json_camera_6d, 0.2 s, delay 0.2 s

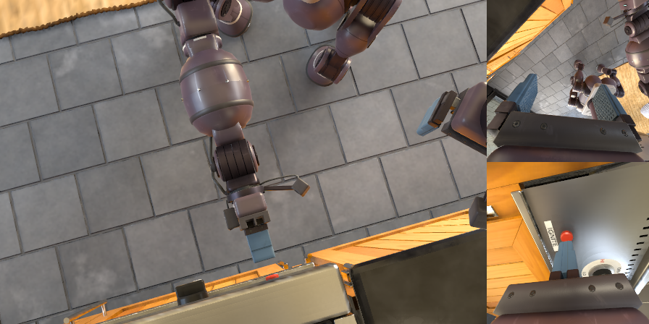R 35 163 890, 28 95 -15, 3 -16 -99, 0. L 275 -26 614, -1 14 99, -87 -49 6, 94. Camera 1605, 1 -14 -99
{"right": {"position": [0.035, 0.163, 0.890], "rotation": [0.960, -0.269, 0.074, 0.030, -0.164, -0.986], "gripper": 0.000}, "left": {"position": [0.275, -0.026, 0.614], "rotation": [-0.491, 0.861, -0.133, -0.871, -0.488, 0.060], "gripper": 0.094}}

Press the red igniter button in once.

{"right": {"position": [0.045, 0.192, 0.889], "rotation": [0.961, -0.268, 0.073, 0.030, -0.160, -0.987], "gripper": 0.000}, "left": {"position": [0.275, -0.026, 0.615], "rotation": [-0.491, 0.861, -0.132, -0.871, -0.488, 0.060], "gripper": 0.094}}
